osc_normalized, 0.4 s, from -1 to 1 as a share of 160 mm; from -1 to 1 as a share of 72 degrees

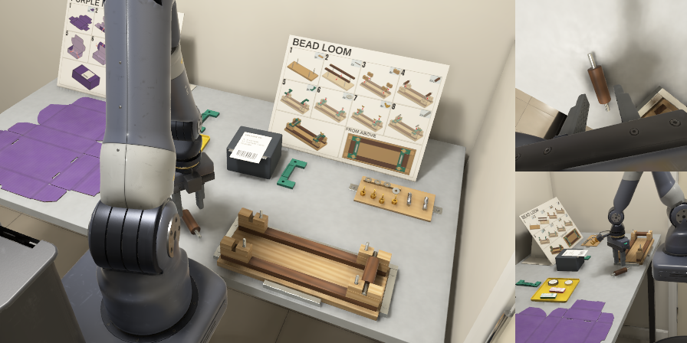R 329 76 60, -1 0 -100, 80 -60 0, 40. Base. Camera -317 -341 789, 72 28 -64, 38 -92 2

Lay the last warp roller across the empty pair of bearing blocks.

[-0.008, 0.007, -0.120, 0.000, 0.000, 0.000, 0.28, 0.000, 0.000, 0.000]
